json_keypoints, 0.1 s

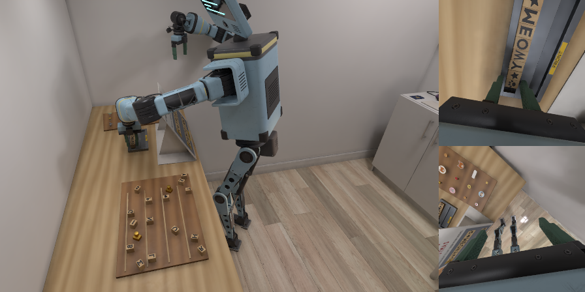R 481 -185 356, 0 0 -100, 0 -100 0, 110. L 476 355 28, -1 1 -100, -79 -61 0, 36. Base. Camera -423 1307 849, 32 -77 -56, -92 -40 2
{"right": {"points": [480.6, -184.8, 476.3, 480.6, -119.6, 356.4, 480.7, -249.6, 356.2]}, "left": {"points": [476.8, 354.8, 148.1, 453.9, 338.4, 28.2, 498.3, 372.6, 28.1]}, "base": [0.0, 0.0, 0.000]}

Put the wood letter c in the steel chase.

{"right": {"points": [480.3, -184.7, 476.7, 480.4, -119.6, 356.8, 480.5, -249.6, 356.6]}, "left": {"points": [476.7, 354.9, 150.9, 453.9, 338.4, 30.9, 498.3, 372.6, 30.8]}, "base": [-0.1, 0.1, 0.000]}
